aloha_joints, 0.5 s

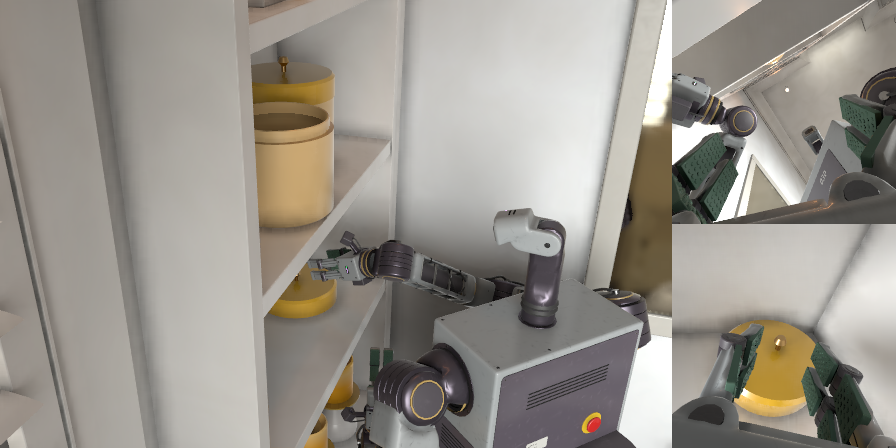R joints 66 0 -62 111 8 -94 56, 544 185 1373, 87 32 -38, 34 -94 0, 55. L joints -25 22 -23 121 8 95 92, 263 189 1259, -7 4 100, -84 53 -8, 112. Torso joints 505. Camera -756 811 2172, 81 -41 -43, -45 -89 0
[-0.429, 0.382, -0.407, 2.112, 0.148, 1.659, 1.601, 1.00, 1.152, 0.004, -1.080, 1.936, 0.141, -1.638, 0.970, 0.49, 0.505]

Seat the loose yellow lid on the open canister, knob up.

[-0.430, 0.383, -0.406, 2.116, 0.148, 1.656, 1.601, 1.00, 1.104, 0.047, -1.217, 1.764, -0.140, -1.296, 1.118, 0.40, 0.503]
